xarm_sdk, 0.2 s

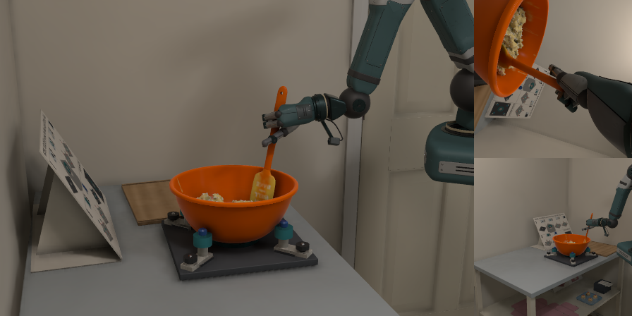R 533 243 259, 95 -11 -28, 16 97 18, 0, tips 65 96 79, 23 46 56, 5 45 53. Base. Camera 29 1611 606, 36 -89 -28, -93 -38 0
arm.set_servo_cartesian([533.2, 242.8, 259.1, 146.4, 70.5, 138.4])
arm.set_gripper_position(0)
arm.move_thumb(65.0, 95.5, 79.3)
arm.move_index(22.8, 46.5, 56.5)
arm.move_middle(5.4, 44.7, 53.1)
base.move(0.0, 0.0, 0.0)

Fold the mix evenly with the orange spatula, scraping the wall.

arm.set_servo_cartesian([520.6, 296.0, 254.3, 154.6, 73.4, 152.2])
arm.move_thumb(64.7, 95.3, 79.8)
arm.move_index(23.0, 48.9, 55.0)
arm.move_middle(5.3, 47.4, 52.2)
base.move(-0.1, 0.0, 0.0)
